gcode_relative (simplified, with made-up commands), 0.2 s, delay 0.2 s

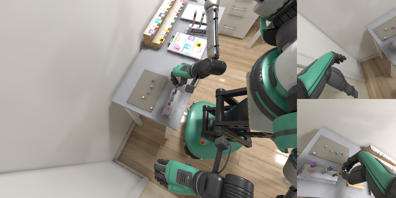R 390 -14 962, 0 1 -100, 89 -46 0, 3, tips 15 37 124, 24 54 125, 6 56 125, -10 43 56, -22 41 51. L 356 347 1016, 0 0 -100, -100 0 0, 96, tips 15 12 123, 21 -106 124, 4 -106 125, -13 -107 122, -28 -104 102. Base. Camera 405 320 1537, 17 -36 -92, -97 -22 -10

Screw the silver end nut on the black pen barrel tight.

T1 G91 G1 X0.0 Y0.0 Z0.0 A0.2 B0.3 C-0.1 S0.0
